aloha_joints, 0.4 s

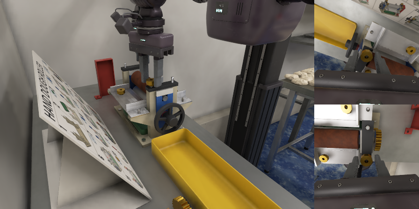R joints 119 36 -113 120 -74 17 165, 403 -124 200, 0 0 -100, 13 -99 0, 37. L joints 133 13 -135 105 -48 32 -164, 471 76 199, 0 0 -100, 32 -95 0, 37. Torso joints 786. Base. Camera 696 526 391, -42 -78 -47, -88 48 -1
[2.314, 0.230, -2.362, 1.832, -0.830, 0.551, -2.861, 0.33, 2.075, 0.624, -1.972, 2.097, -1.287, 0.299, 2.875, 0.33, 0.786, 0.000, 0.000, 0.000]

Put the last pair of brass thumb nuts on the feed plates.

[2.320, 0.224, -2.371, 1.835, -0.819, 0.556, -2.924, 0.16, 2.065, 0.631, -1.962, 2.093, -1.294, 0.297, 2.949, 0.16, 0.786, 0.000, 0.000, 0.000]
